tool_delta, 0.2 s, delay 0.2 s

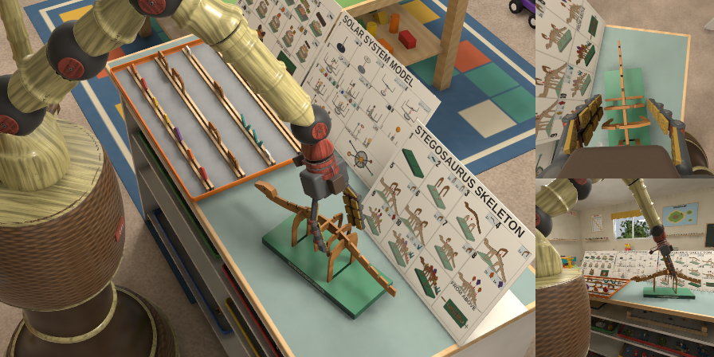R 146 1315 1038, 24 93 -26, -76 2 -65, 90. Camera 1466, -1 74 67, 100 1 0

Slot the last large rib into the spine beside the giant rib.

R499496449501499496504
